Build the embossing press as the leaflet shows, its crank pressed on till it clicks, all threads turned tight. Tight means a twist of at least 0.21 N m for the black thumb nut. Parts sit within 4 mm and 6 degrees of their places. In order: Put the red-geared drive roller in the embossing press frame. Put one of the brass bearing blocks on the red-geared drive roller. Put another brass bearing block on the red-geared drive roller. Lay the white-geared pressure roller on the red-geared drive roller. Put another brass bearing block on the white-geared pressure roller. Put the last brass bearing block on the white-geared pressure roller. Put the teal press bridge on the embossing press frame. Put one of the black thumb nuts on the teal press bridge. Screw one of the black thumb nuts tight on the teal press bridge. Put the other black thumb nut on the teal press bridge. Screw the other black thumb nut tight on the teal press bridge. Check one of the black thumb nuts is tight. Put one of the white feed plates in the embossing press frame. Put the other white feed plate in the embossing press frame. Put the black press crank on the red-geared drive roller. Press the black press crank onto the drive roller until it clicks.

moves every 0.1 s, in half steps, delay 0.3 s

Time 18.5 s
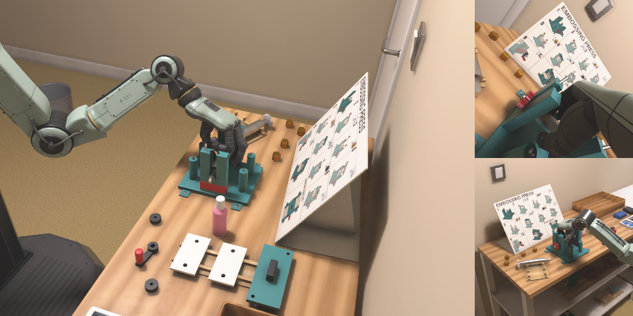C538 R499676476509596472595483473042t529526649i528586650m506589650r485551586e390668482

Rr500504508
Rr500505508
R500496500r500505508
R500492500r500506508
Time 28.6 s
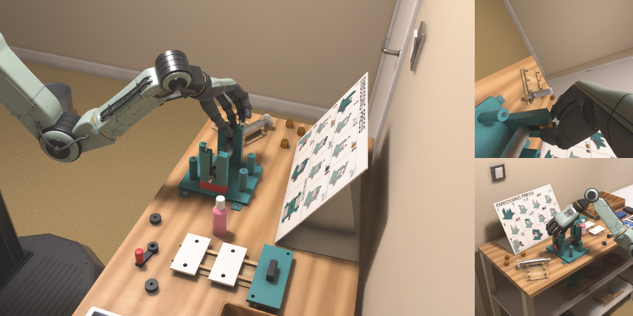C538 R505661490550586491528493596027t527535650i527573650m506588650r484589645e403661469

R499514497t501508497i500493497
R499508497t501508497i500495498
R499506497t501509497i500497498
R499502497t501511496
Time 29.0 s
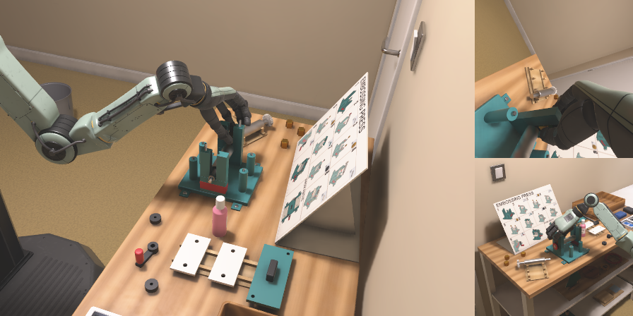C538 R505667491550586491528493596026t527535650i528573650m506588650r484589645e400663470

Rt503512496i499495498
hold
hold
hold
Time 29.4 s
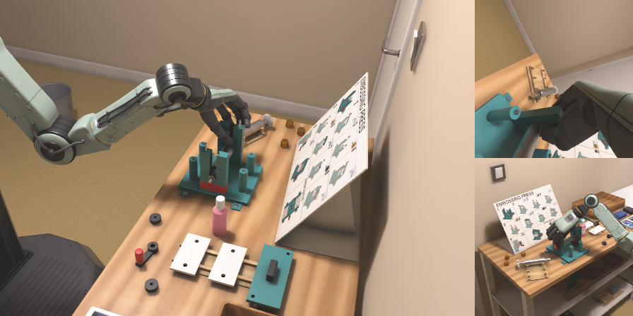C538 R505668490550586491528493596024t528539648i528576650m506588650r484589645e399664470

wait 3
R499500502
hold
hold
Rt503494500i500508500
Rt505491500i500507499
Rt506490500i499507499
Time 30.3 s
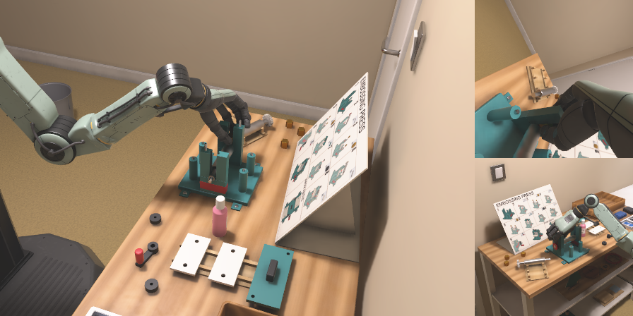C538 R505668490550586491528494596023t529539648i527576650m506588650r484589645e399664469

Rt504492500i500504500
Rt501497500i500500501
Rt497504501
Rt493511501
